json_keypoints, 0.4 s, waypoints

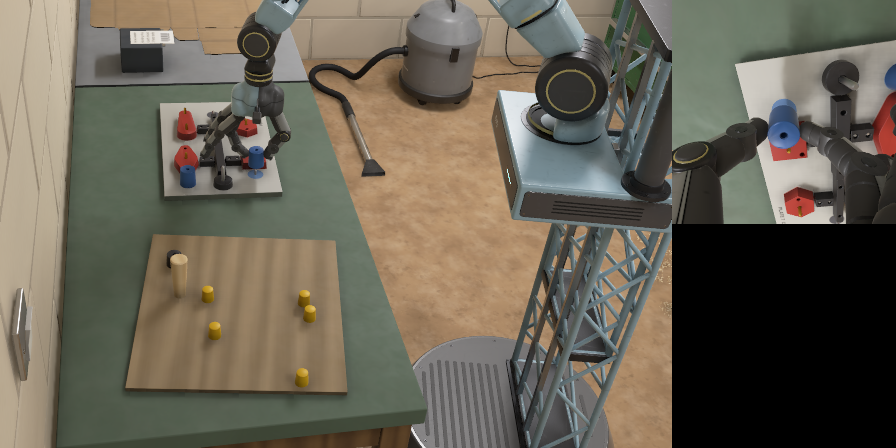R 677 -132 942, 0 0 -100, 100 2 0, 30, tips 0 -28 176, 30 110 167, 0 25 178, -30 111 167. Base. Camera 540 1535 2031, -3 -79 -61, -100 -3 9
{"arm": {"points": [677.4, -131.7, 1062.3, 651.8, -132.4, 942.4, 701.9, -131.3, 942.2], "thumb": [0.0, -28.0, 175.5], "index": [30.3, 110.5, 167.2], "middle": [0.0, 25.4, 177.9], "ring": [-30.3, 110.5, 167.1]}, "base": [0.0, 0.0, 0.000]}

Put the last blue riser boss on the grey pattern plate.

{"arm": {"points": [677.5, -132.3, 1060.8, 659.4, -133.4, 940.8, 695.1, -132.6, 940.8], "thumb": [0.0, -25.0, 174.9], "index": [30.3, 110.6, 167.1], "middle": [0.0, 20.7, 176.8], "ring": [-30.3, 110.6, 167.0]}, "base": [0.2, 0.0, 0.000]}
